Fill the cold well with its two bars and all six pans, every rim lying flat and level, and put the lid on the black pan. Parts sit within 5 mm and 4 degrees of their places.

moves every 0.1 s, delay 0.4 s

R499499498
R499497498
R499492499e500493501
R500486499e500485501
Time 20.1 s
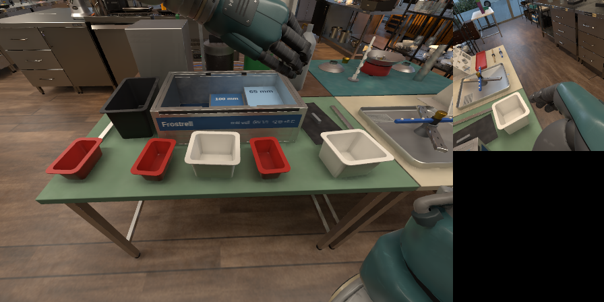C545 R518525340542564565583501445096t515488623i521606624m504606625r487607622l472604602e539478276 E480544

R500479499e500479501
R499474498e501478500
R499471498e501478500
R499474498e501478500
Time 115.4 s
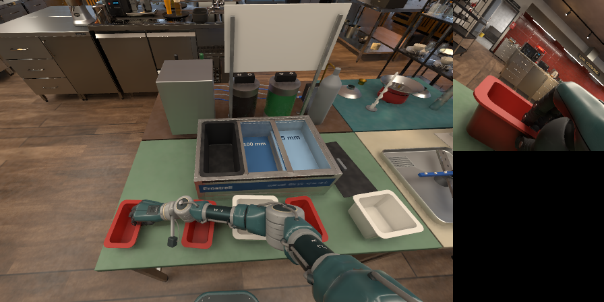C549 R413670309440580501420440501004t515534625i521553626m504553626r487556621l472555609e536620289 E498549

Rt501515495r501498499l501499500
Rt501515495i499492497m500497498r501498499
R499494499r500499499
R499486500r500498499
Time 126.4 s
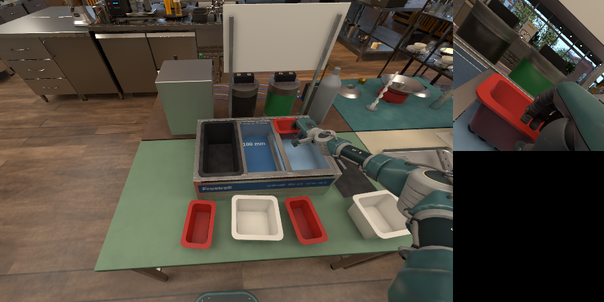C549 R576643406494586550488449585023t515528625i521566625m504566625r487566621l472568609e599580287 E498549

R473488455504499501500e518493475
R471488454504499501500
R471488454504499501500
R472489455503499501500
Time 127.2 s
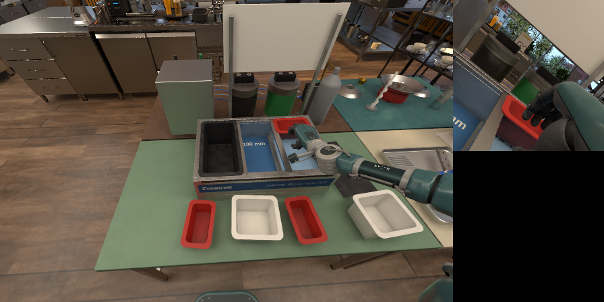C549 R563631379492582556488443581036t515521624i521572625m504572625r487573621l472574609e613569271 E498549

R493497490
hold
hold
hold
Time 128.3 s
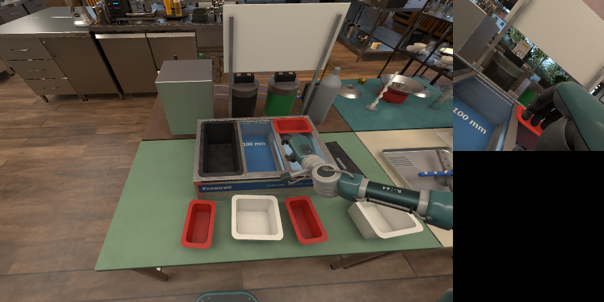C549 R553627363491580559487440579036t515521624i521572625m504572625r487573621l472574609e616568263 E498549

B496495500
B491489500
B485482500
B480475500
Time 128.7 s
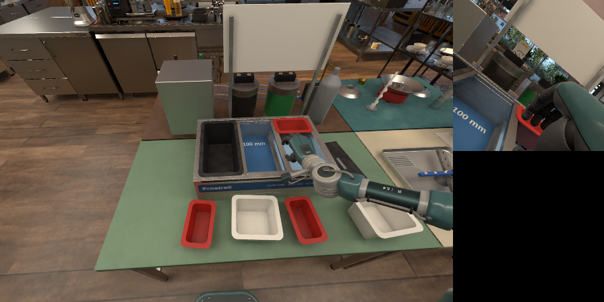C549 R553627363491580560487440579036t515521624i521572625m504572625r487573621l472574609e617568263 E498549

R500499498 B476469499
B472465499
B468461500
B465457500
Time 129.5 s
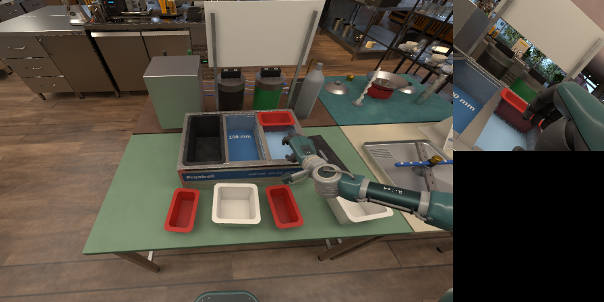C549 R553627362491580559487440579036t515521624i521572625m504572625r487573621l472574609e615568264 E498549

B457446500
B457446499
B458447499
B459449499
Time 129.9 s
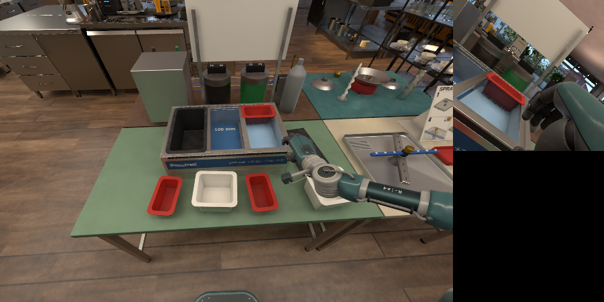C549 R553627363491580560487440579036t515521624i521572625m504572625r487573621l472574609e614568265 E498549

B461452500
B464455500
B467459500
B470463500
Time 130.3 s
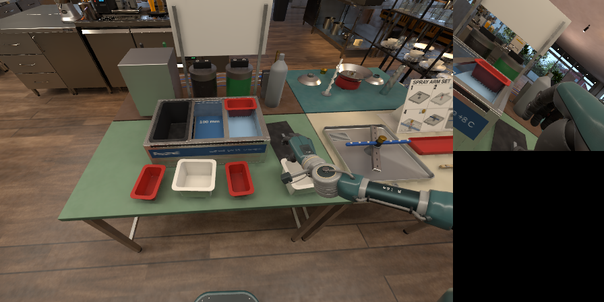C549 R553627363491580560487440579036t515521624i521572625m504572625r487573621l472574609e614568265 E498549

B474468500
B479474500
B484480499
B488486500
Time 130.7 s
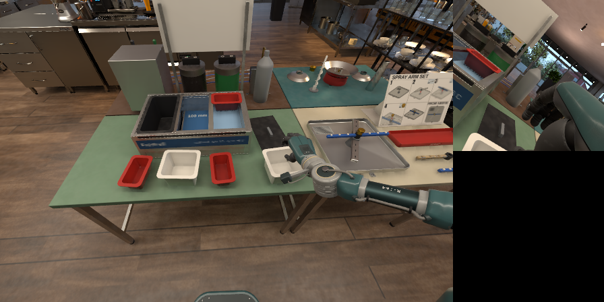C549 R553627363491580560487440579036t515521624i521572625m504572625r487573621l472574609e614569265 E498549

B493491500
hold
hold
hold
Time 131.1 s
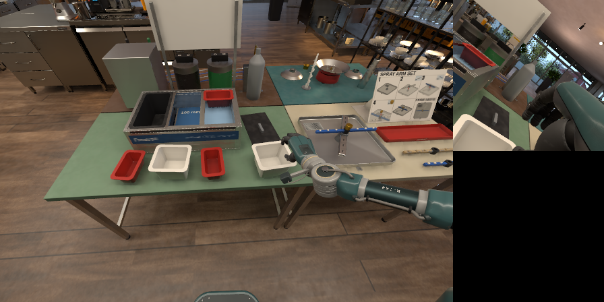C549 R553627363491580560487440579036t515521624i521572625m504572625r487573621l472574609e615569265 E498549

hold
hold
R500508498
R499519500
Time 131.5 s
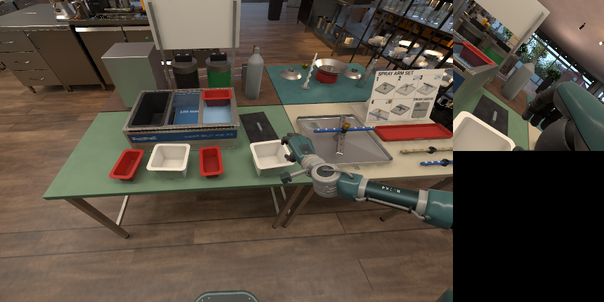C549 R553627363491580559487440579036t515521624i521572625m504572625r487573621l472574609e616569264 E498549

R499533501
R500542501
R500547499
R500544499e489521511
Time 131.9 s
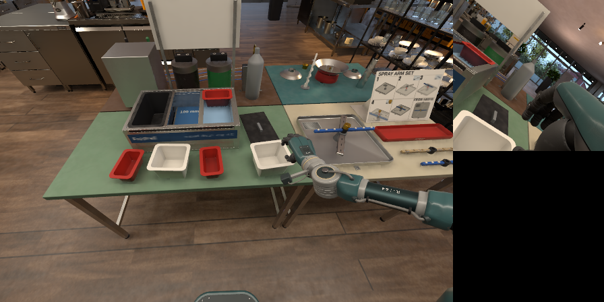C549 R553629363491580559488440579036t515521624i521572625m504572625r487573621l472574609e616569264 E498549

R500534500501499500500
R500523500
R500512499
hold
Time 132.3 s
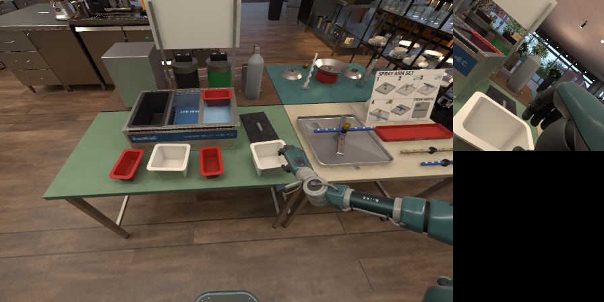C549 R553646363490580559488440579036t515521624i521572625m504572625r487573621l472574609e613577267 E498549

hold
hold
R498504502
R497509505
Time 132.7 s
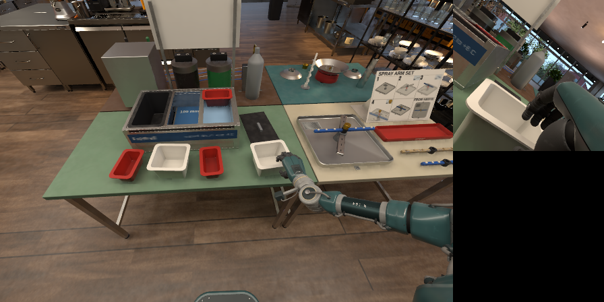C549 R554655364490579560487439578036t515521624i521572625m504572625r487573621l472574609e610582269 E498549

R496512507
R497511508t500503500i500498500m500497500r500498500l500498500
R497510507t501504500i500499500m500499500r500497500
R498509506t501510498i500496499m500498499
R498505504t500501500i500499500m500499500
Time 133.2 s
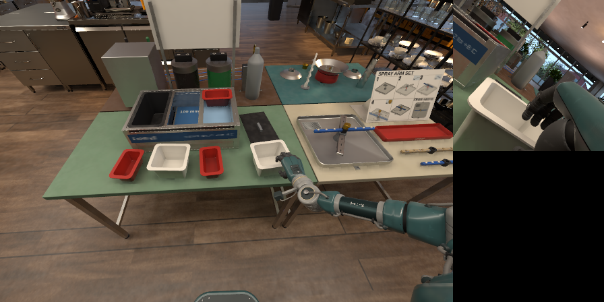C549 R553656365490579560487439578036t515521624i521572625m504572625r487573621l472574609e609583271 E498549

R499501501t500506499i500496500m500497500
Rt499496501i500500501m500500501
Rt500502500i500499500m500499500r500494500l500494500
Rt500499501i500499500m500498500r500499500l500498500
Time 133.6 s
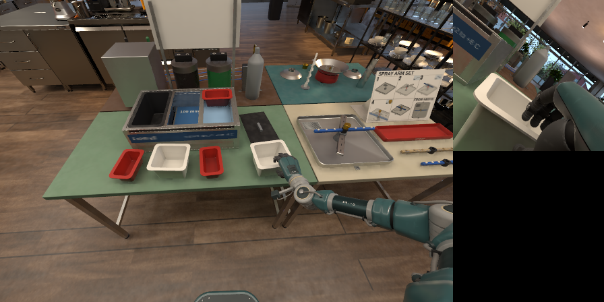C549 R553661368490579560487439578030t515525624i521570625m504570625r487571621l472573609e606587273 E498549

Rt500503501i500495500m500495500r500496500l500495500
Rt500503500m500495500r500496500l500495500
Rt500505500i500495500m500495500
Rt500505500i500495500m500495500r500496500l500495500
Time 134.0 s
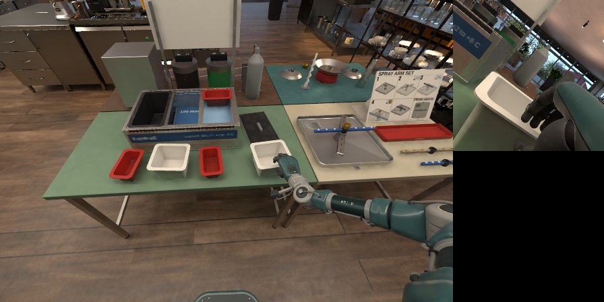C549 R553661369490579560487439578026t515527624i521568625m504569625r487568621l472570609e606587273 E498549

Ri500495500m500495500r500496500l500496500
Rt500504500i500495500m500495500r500496500l500496500
Rt500505500i500495500m500495500r500496500l500496500
Rt500505500i500494500m500495500r500501500l500496500
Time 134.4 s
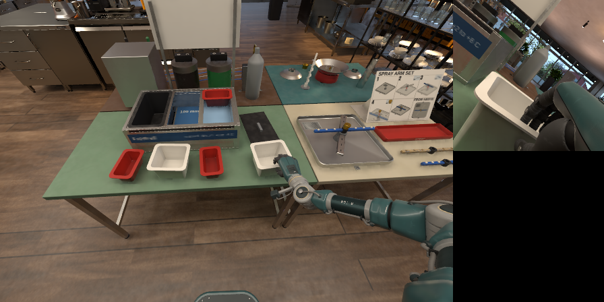C549 R553662369490579560487439578017t515531624i521563625m504563625r487563621l472564609e606587273 E498549

Rt500505500i500494500m500494500l500496500
Ri500498500m500497500l500496500
Rt500507498i500495498m500498499r501499500l500494500
Rt501514494i499491496m501497497
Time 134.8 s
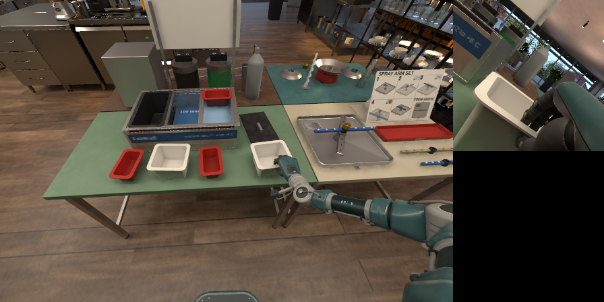C549 R553661369490579560487439578006t515536625i521557626m504557626r487559621l472559609e606587273 E498549

Rt502519492i499489495m501495497
Rr500498499l501499500
Rt502518493m500494497l501498500
hold
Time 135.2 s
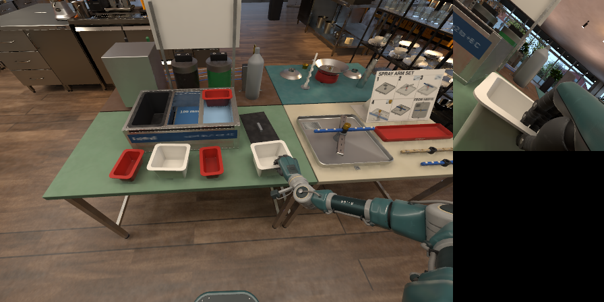C549 R553661369490579560487439578002t515538625i521555626m504555626r488561621l472553609e606587273 E498549

Rl501498499
hold
R499495499
R499486499
R499472500e508484498
R499459500501501500500e511477496
R499448500e513475492
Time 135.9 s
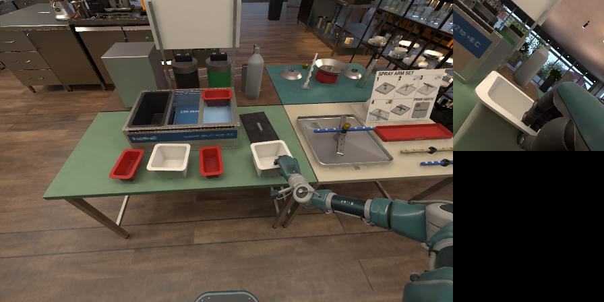C549 R553661369491580560487439578000t515539624i521554625m504554625r488559621l472553609e606587273 E498549

R499442499502502500500e514473489
R497439499e513473489
R494439500502502501500e510475492
R485442503502502501500e505482498
